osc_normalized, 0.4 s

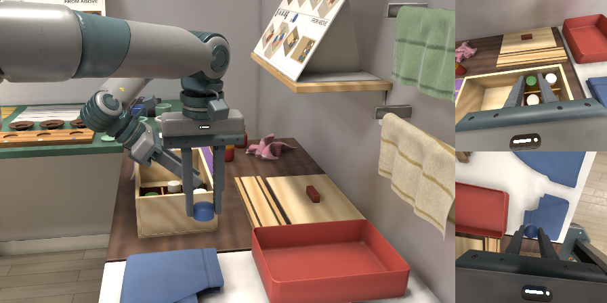R 571 -420 164, 0 0 -100, -100 1 0, 36. L 588 -143 98, 76 1 -66, 1 -100 0, 36. Base. Camera 476 -1122 532, 18 92 -35, 98 -19 0

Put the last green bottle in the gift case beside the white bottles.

[0.000, 0.000, 0.000, 0.000, 0.000, 0.000, 0.53, -0.016, 0.000, 0.165, 0.000, 0.000, 0.000, 0.44, 0.000, 0.000, 0.000]
